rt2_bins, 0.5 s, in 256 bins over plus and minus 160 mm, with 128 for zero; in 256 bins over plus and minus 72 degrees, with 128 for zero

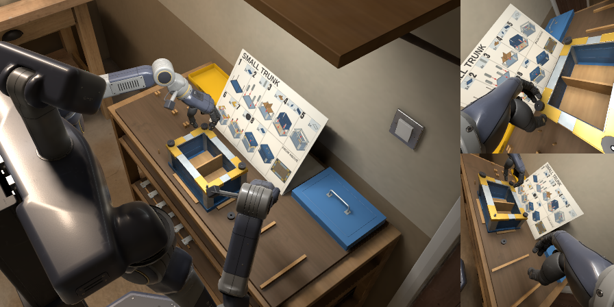R 411 -147 218, 0 0 -100, 77 63 0, 34, tips 15 22 124, 23 71 126, 7 72 125, -10 40 66, -21 39 59. L 516 260 138, 0 0 -100, -78 62 0, 35, tips 15 -22 124, 24 -72 125, 6 -71 125, -10 -40 66, -21 -40 59. Base. Camera -33 -646 1222, 38 53 -76, 81 -59 0

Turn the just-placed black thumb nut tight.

0 128 128 128 128 128 128 164 128 128 128 128 128 128 128 128 128 128 128 128 128 128 128 129 128 129 128 128 173 162 128 128 128 128 128 128 128 128 128 128 128 128 128 128 128 128 128 128
